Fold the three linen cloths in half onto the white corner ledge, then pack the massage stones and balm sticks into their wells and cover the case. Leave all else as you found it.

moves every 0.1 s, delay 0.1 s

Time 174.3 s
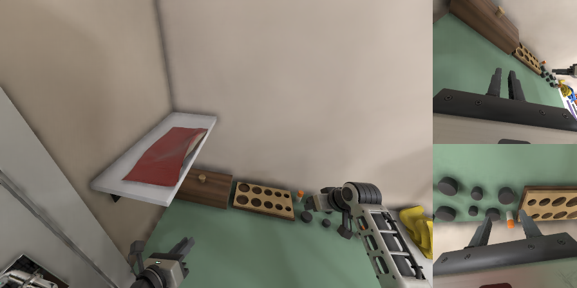C534 R588633343498591542400501494056e582597250 L479628313545537581584451476015e441598198 E500534

R496508501497497500500
R499502501499498500503
R500500500
hold
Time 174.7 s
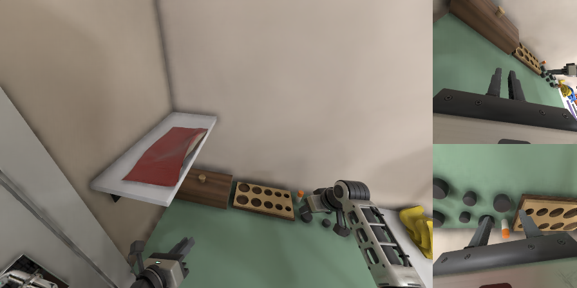C534 R586636344496593537401500489059e582597252 L479628313545537581584451476015e441598198 E500534

hold
hold
R500503500
R500507500501501500495
R500511500
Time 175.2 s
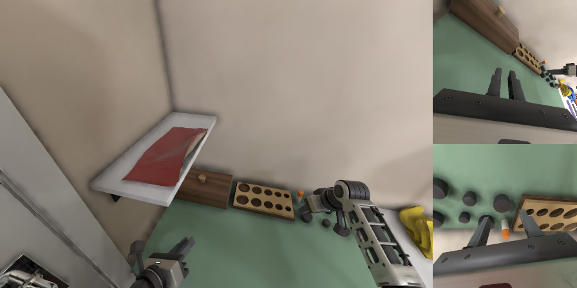C534 R586638344496593537401500489054e582597252 L479628313545537581584451476015e441598198 E500534

R500513500
R500514500
R500514500
R501512500
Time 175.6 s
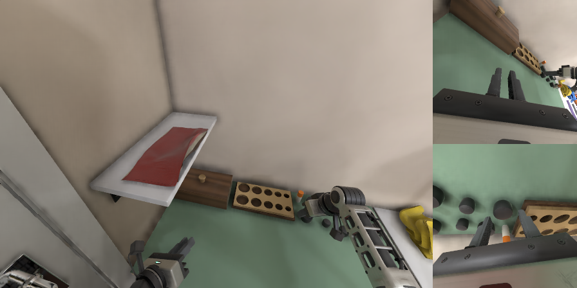C534 R586644344496593538401500489054e581597251 L479628313545537581584451476015e441598198 E500534

R500508500
R500504500
hold
hold
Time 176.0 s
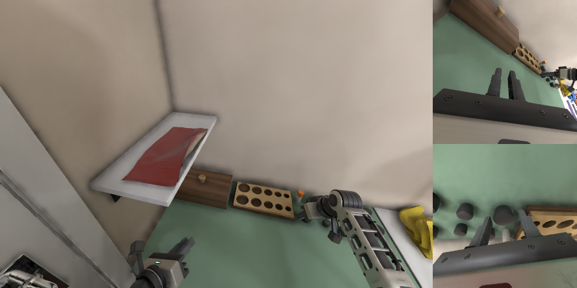C534 R586646344496593538401500489054e581598251 L479628313545537581584451476015e441598198 E500534

R500500500500500500495
hold
R500500500500500500495
hold
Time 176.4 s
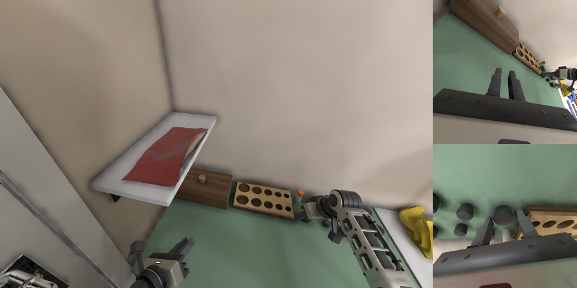C534 R586646344496593538401500489044e581598251 L479628313545537581584451476015e441598198 E500534

R500500500500500500495
hold
R500500500500500500495
hold
R500500500500500500495
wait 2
R500492500
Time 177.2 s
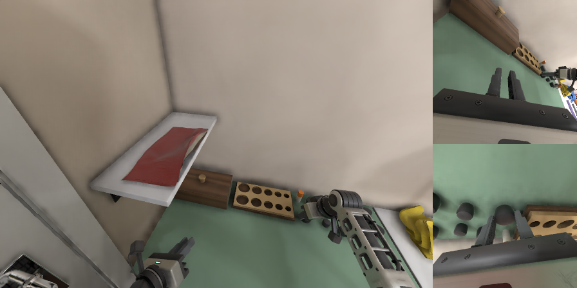C534 R586646344496593538401500489039e581598251 L479628313545537581584451476015e441598198 E500534

R499484500
R495479502500498500500
R488477504500496500500
R478479508500495500500
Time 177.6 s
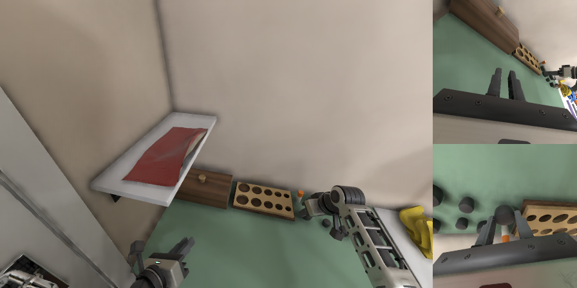C534 R585639344495593538401500488039e581597253 L479628313545537581584451476015e441598198 E500534

R469485510500494500500
R467492511500493500500
R468497510500492500500
R468499510500492500500
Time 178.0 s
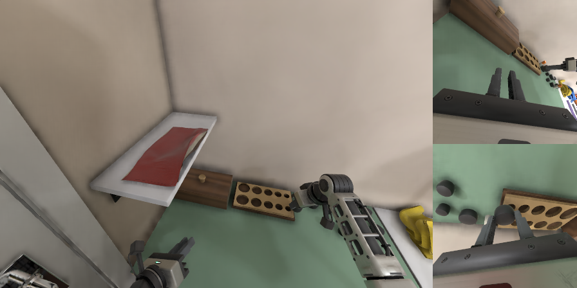C534 R572633348492593537402500478039e577596258 L479628313545537581584451476015e441598198 E500534

R468500510500492500500
R467499510500491500500
R467500510500491500500
R467500511500493500500
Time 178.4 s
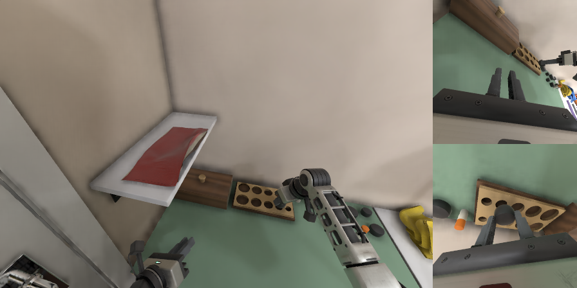C534 R558633353487593535406500466039e572595264 L479628313545537581584451476015e441598198 E500534

R467500511500494501500
R468502510500494501500
R472505508500495500500
R482510506
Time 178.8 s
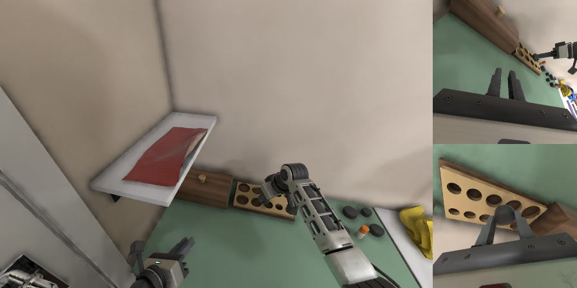C534 R542635358483593533410500456039e565594269 L479628313545537581584451476015e441598198 E500534

R492513503
R497509501
hold
hold
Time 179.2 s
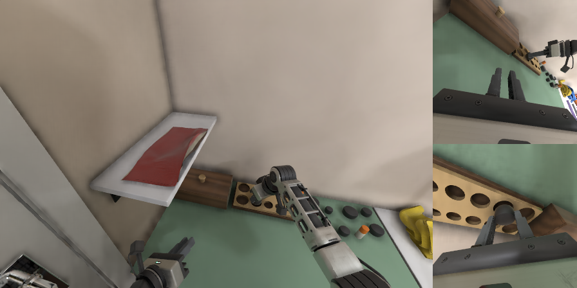C534 R540639359483593534410500456039e564594270 L479628313545537581584451476015e441598198 E500534

hold
hold
R501502500
R501504500
R501506500
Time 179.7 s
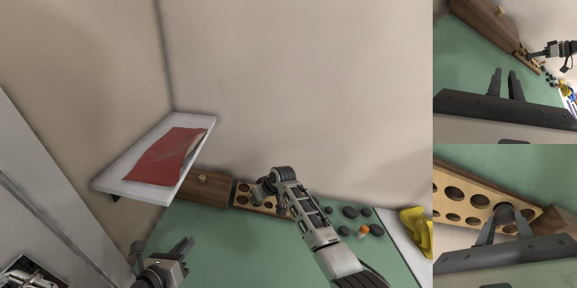C534 R540639359483593534410500456039e564594270 L479628313545537581584451476015e441598198 E500534

R500505500
R500505500
R500504500
R500504499
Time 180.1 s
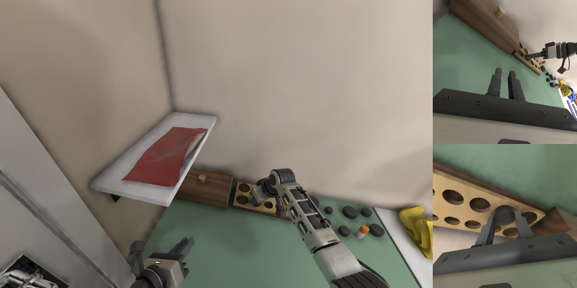C534 R540642359483593534410500456039e563594269 L479628313545537581584451476015e441598198 E500534

hold
R500501500
R500501500500500500510
R500501500500500500509
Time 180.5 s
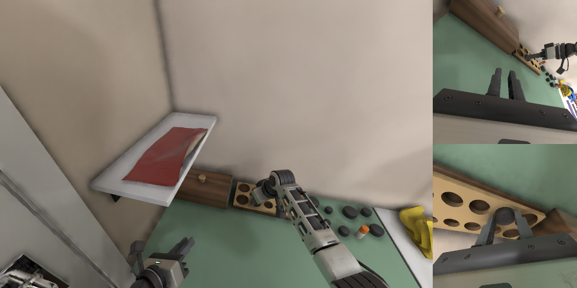C534 R540642358483593534410500456049e563594269 L479628313545537581584451476015e441598198 E500534

hold
hold
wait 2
R500492500
R501484500500500500503
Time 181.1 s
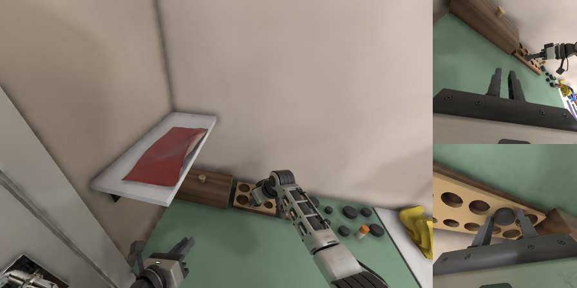C534 R540641358483593534410500456048e564594269 L479628313545537581584451476015e441598198 E500534

R509479501500501500500
R519478501500502500500
R529481501500502500500e511498500
R535487501500502500504
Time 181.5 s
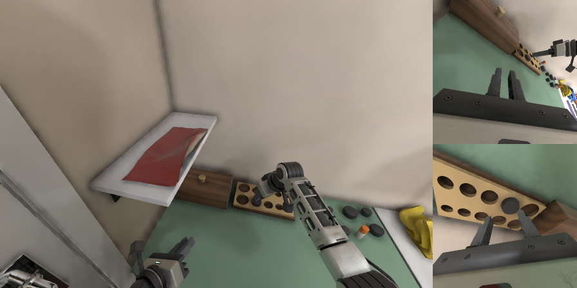C534 R548632359484593534409500458051e567593270 L479628313545537581584451476015e441598198 E500534

R536494501500502500500
R535498501500503500500
R535500501500503500500
R536501501500503500504
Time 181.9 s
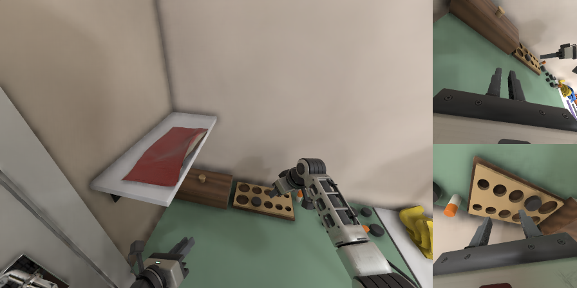C534 R566631359486593535408500462059e574592269 L479628313545537581584451476015e441598198 E500534

R537500501500503500500
R537500501500503500503
R536500501500503500500
R536500501500503499500
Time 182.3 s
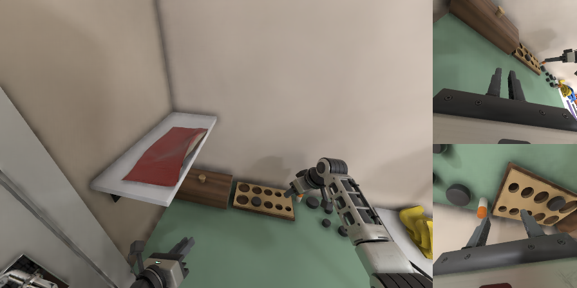C534 R580631360487593535406500466062e581589269 L479628313545537581584451476015e441598198 E500534

R537501501500503499500
R537504501
R533509501500502500500
R527514500
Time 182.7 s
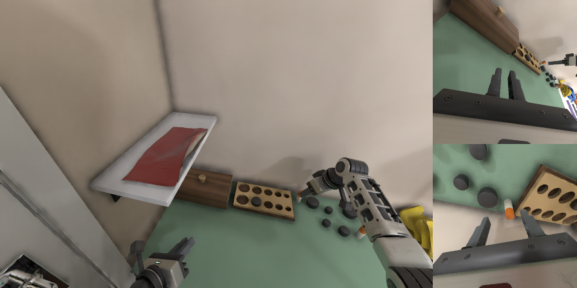C534 R595633360488593535405500469062e586586270 L479628313545537581584451476015e441598198 E500534

R515516500500501500500
R506518500
R502519500
R501518500
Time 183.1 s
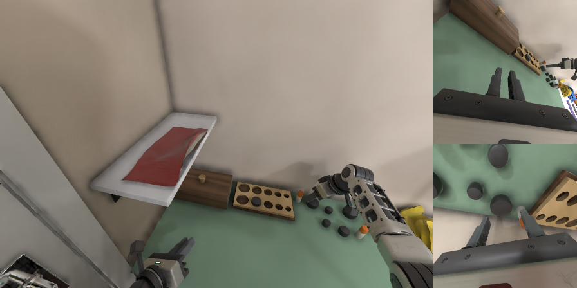C534 R600641360489593536405500470062e586585271 L479628313545537581584451476015e441598198 E500534

R501515500
R501511500
hold
R500501500
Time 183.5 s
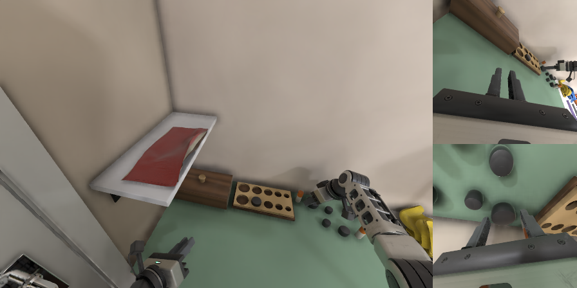C534 R600645360489593536405500470062e586584272 L479628313545537581584451476015e441598198 E500534

R500500500500500500495
hold
R500500500500500500495
hold
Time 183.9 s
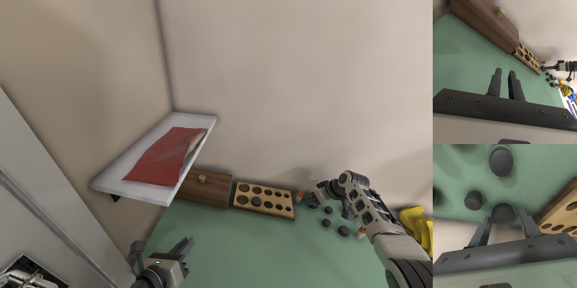C534 R600645360489593536405500470052e586584272 L479628313545537581584451476015e441598198 E500534

R500500500500500500495
hold
R500500500500500500495
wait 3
R500491500
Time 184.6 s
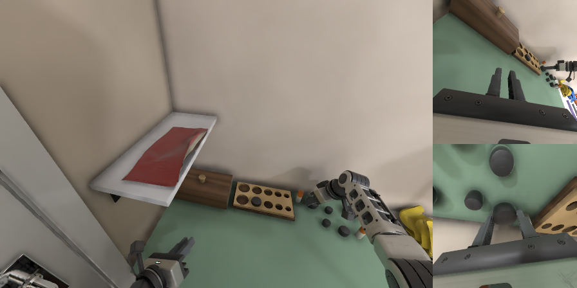C534 R600645360489593536405500470047e586584272 L479628313545537581584451476015e441598198 E500534

R500480500
R500471500
R499468500
R496471501
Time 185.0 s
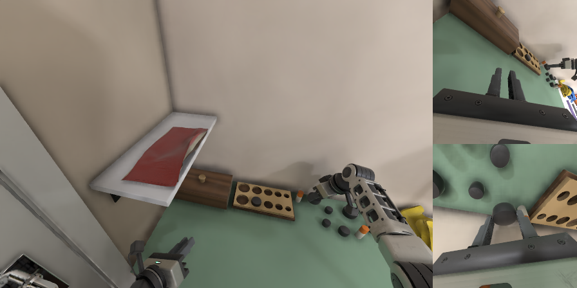C534 R600633360489593536405500470047e588584271 L479628313545537581584451476015e441598198 E500534

R489477503500499500500
R476484506
R465489509500499500500
R463493510500498500500
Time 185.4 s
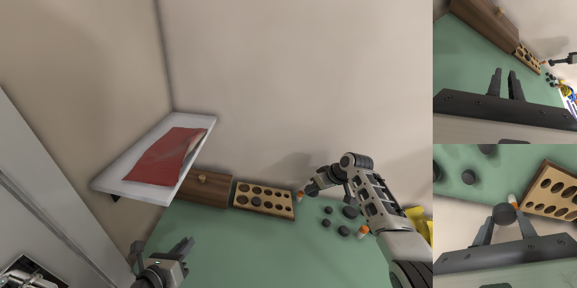C534 R590627362489593535405500469047e585585272 L479628313545537581584451476015e441598198 E500534

R465497509
R466499508500498501500
R465500508
R465500509500499500500
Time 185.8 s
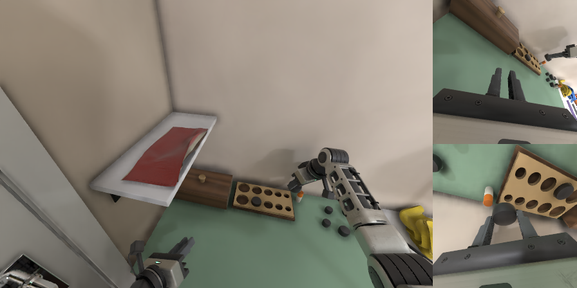C534 R575626366487593535406500466047e578585276 L479628313545537581584451476015e441598198 E500534

R464500509501498500500
R464499509
R465499509500498500500
R466499509
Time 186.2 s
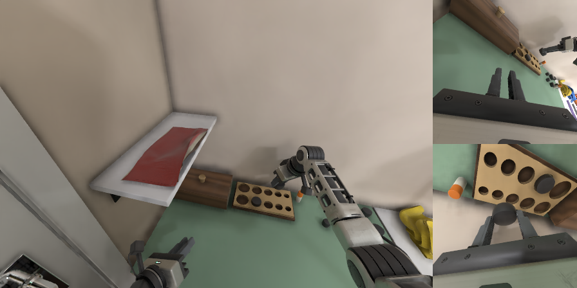C534 R559626370486593535407500464047e570585280 L479628313545537581584451476015e441598198 E500534

R466500508500499500500
R467499508500498500500
R468500508
R468503508
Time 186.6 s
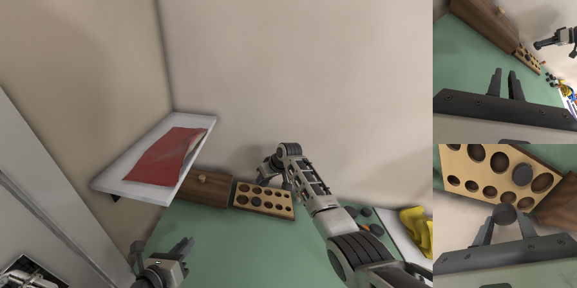C534 R543627374486593534408500462047e562582284 L479628313545537581584451476015e441598198 E500534

R469509507500499500500
R472516507
R476522506501499501500
R483521503
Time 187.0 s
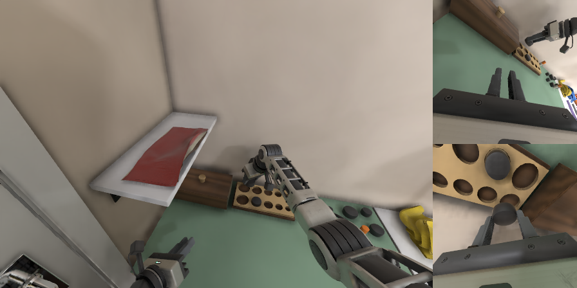C534 R532633377485593534408500461047e554579287 L479628313545537581584451476015e441598198 E500534

R492517502
R497509501
hold
hold
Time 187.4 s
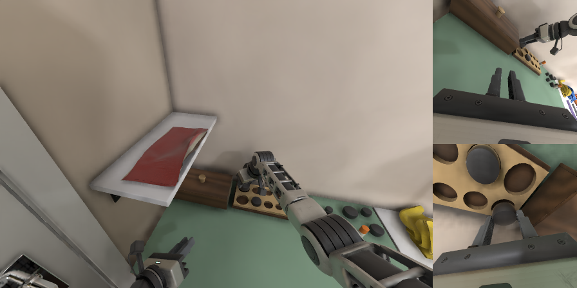C534 R530638377485592535408500460047e552578288 L479628313545537581584451476015e441598198 E500534

hold
R501500500
R502502501
R502503502
R501504501
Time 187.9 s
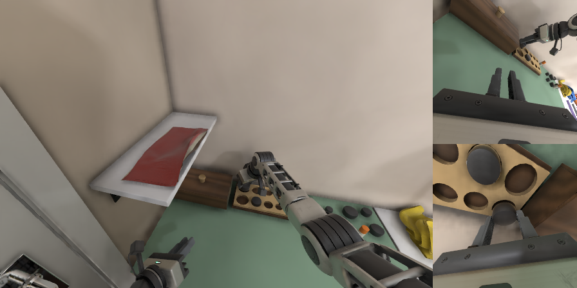C534 R531639378485593535408500460047e552578288 L479628313545537581584451476015e441598198 E500534

R500504500
R500504500
R500504500
R500503500
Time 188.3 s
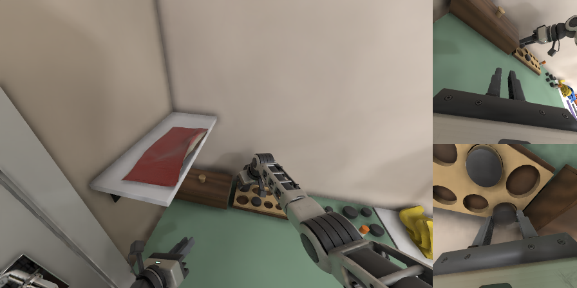C534 R531641378485593535408500460047e552577289 L479628313545537581584451476015e441598198 E500534

R500503500
hold
R500500500500500499510
R500499500500500499508
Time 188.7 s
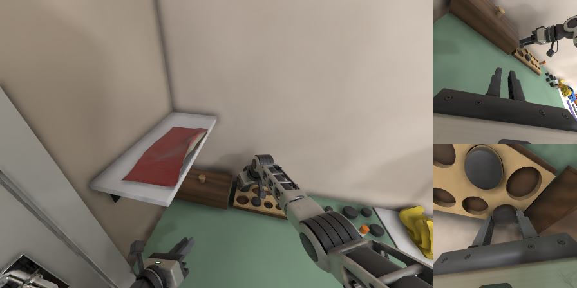C534 R531642378485593535408500460057e552577289 L479628313545537581584451476015e441598198 E500534

R500500500
R500501500
hold
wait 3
R500492500
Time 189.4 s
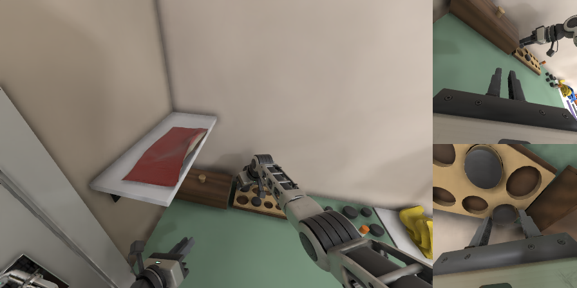C534 R530642378485593535408500460055e551577289 L479628313545537581584451476015e441598198 E500534

R502483499500500500497
R511479494500502500500
R521481488499503500497
R529487484499504501500
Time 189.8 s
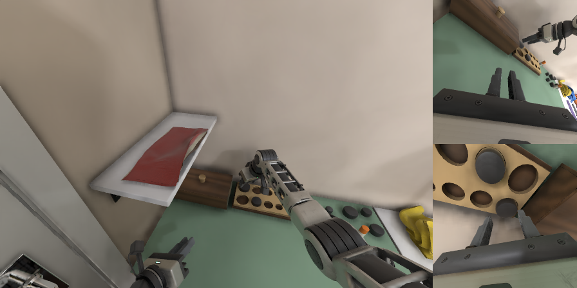C534 R535634375486593535407500463049e556582285 L479628313545537581584451476015e441598198 E500534

R533493482500505501500
R534497480500505500500
R533499481500505500497
R533501482500505500500
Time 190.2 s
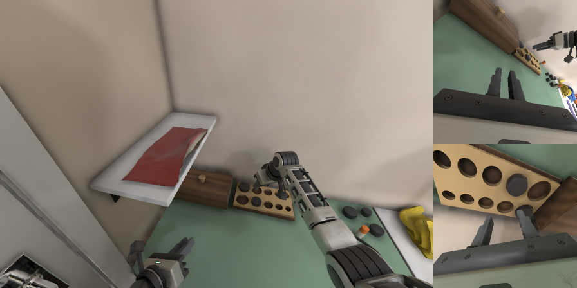C534 R550631367488593536405500470046e566589276 L479628313545537581584451476015e440598198 E500534

R534501482499505500500
R534500481499505500500
R534500481500505500497
R534501481500505500500e514507480
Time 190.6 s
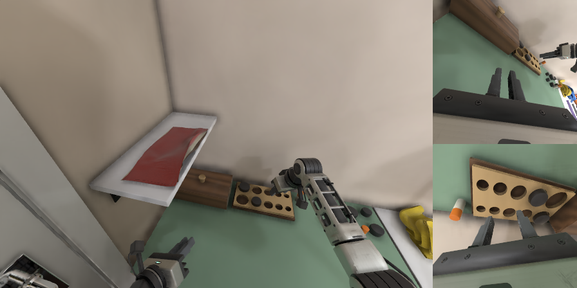C534 R565631359491593536403500477043e574593268 L479628313545537581584451476015e441598198 E500534

R534500481500505500500
R534500481500505500500
R534500481500505500497
R533501482499505500500
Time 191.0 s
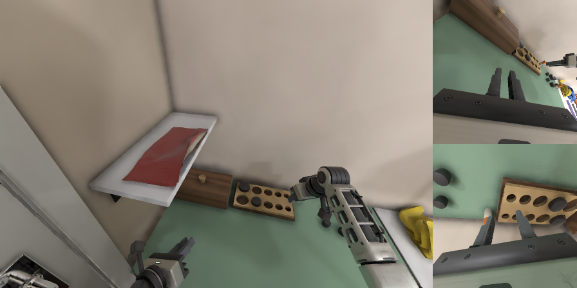C534 R580632350494593537401499485040e580595259 L479628313545537581584451476015e440598198 E500534

R533501482499505500500
R533501482500504500500
R533504481500504500500
R531511482500504500500
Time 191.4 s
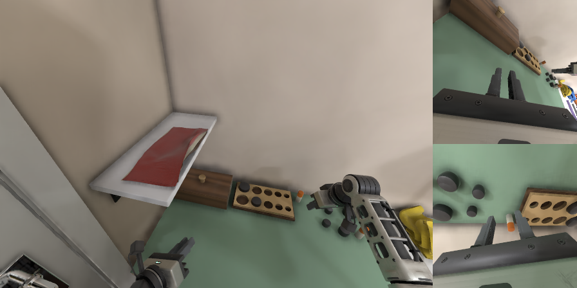C534 R594632342496593537400499491040e587595252 L479628313545537581584451476015e440598198 E500534

R527518485
R517520490500501499500
R507519496500501499500
R501517498
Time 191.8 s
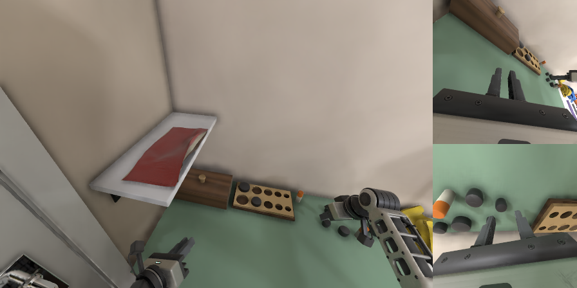C534 R602641338498593537400500494040e589595247 L479628313545537581584451476015e440598198 E500534

R501514499
R501511499
R501508499
R501504500
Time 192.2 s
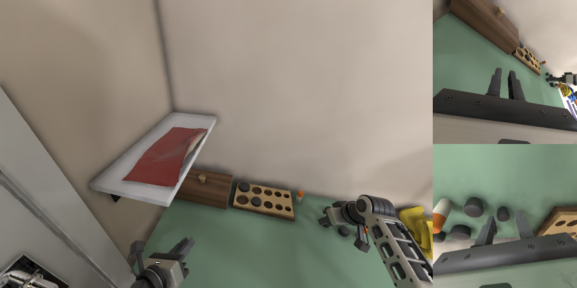C534 R602645337498593537400500494040e588596246 L479628313545537581584451476015e440598198 E500534

hold
hold
R500500500500500500495
hold
hold
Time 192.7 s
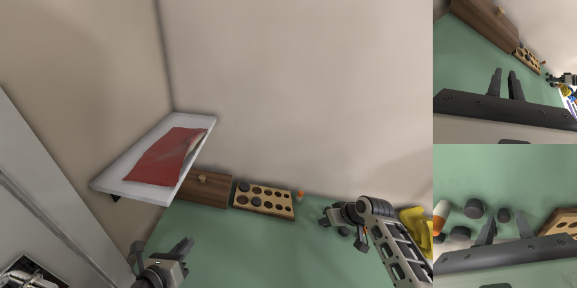C534 R603646337498593537400500494035e588596246 L479628313545537581584451476015e441598198 E500534

R500500500500500500495
hold
R500500500500500500495
hold
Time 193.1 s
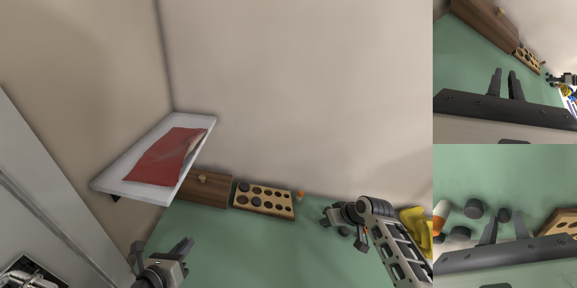C534 R603646337498593537400500494025e588596246 L479628313545537581584451476015e441598198 E500534

R500500500500500500495
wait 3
R500500500500500500495
hold
hold
R500492500
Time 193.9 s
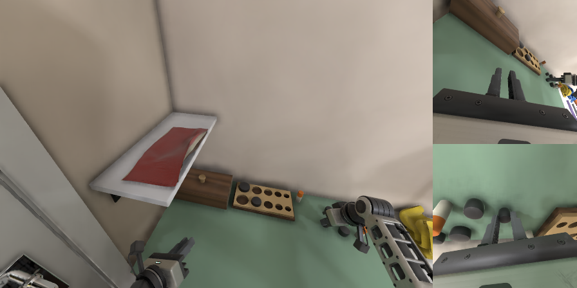C534 R603646337498593537400500494024e588596246 L479628313545537581584451476015e440598198 E500534

R499484500
R494479502500498500500
R487478505500496501500
R477481509500495501500
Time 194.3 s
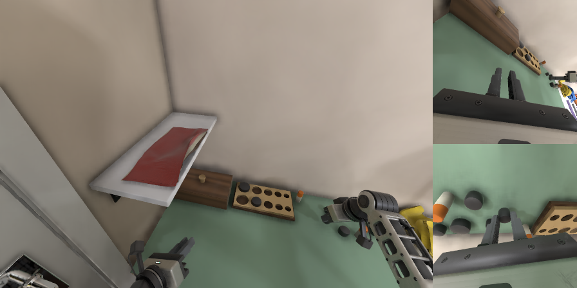C534 R600638338496593537400500491024e589595247 L479628313545537581584451476015e440598198 E500534

R468486513500494500500
R465493513500492500500
R467497513500492500500
R467500512500491500500
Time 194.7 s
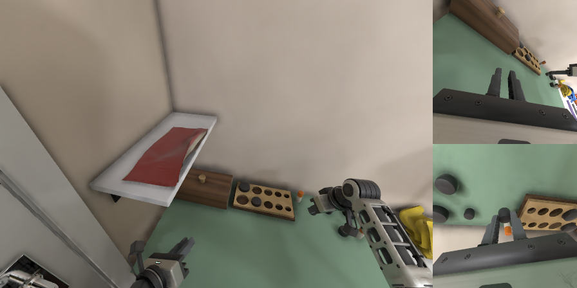C534 R586634344492593537402500481024e585595253 L479628313545537581584451476015e441598198 E500534

R467500512500491500500
R467500513500492500500e484502514
R466500513500493500500
R467501512500495501500
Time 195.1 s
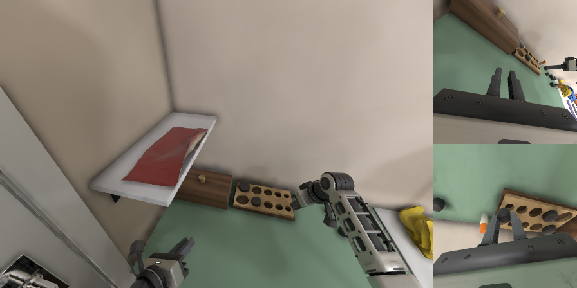C534 R571634349488593535405500469023e579595259 L479628313545537581584451476015e441598198 E500534

R472503511500496501500
R481509507500497500500
R490513503
R497509501
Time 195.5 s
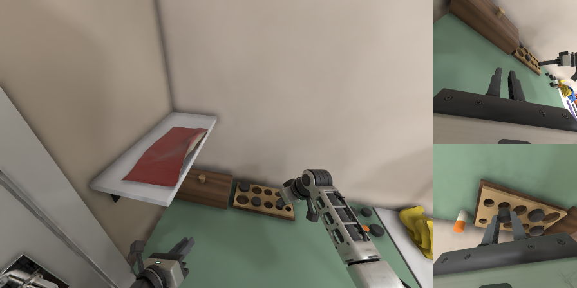C534 R562637353486593534406499465023e575595262 L479628313545537581584451476015e441598198 E500534

hold
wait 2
R501502500
R501504500
R501505500
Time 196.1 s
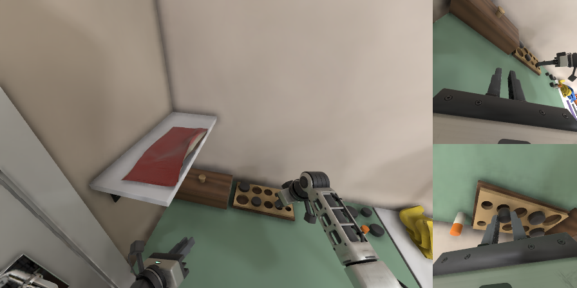C534 R562639353486593534406499465023e574595262 L479628313545537581584451476015e441598198 E500534

R500505500
R500505500
R500505500
R500504500
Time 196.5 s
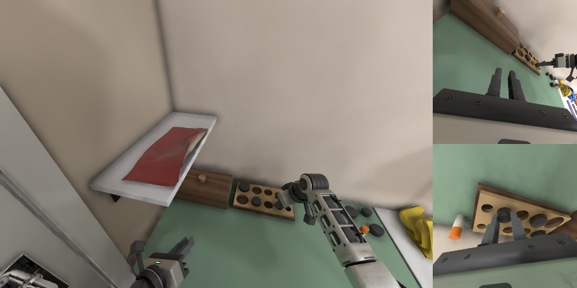C534 R562641353486593534406499465023e574596262 L479628313545537581584451476015e441598198 E500534

R500503500
R500502500
R500501500500500500510
R500500500500500500509
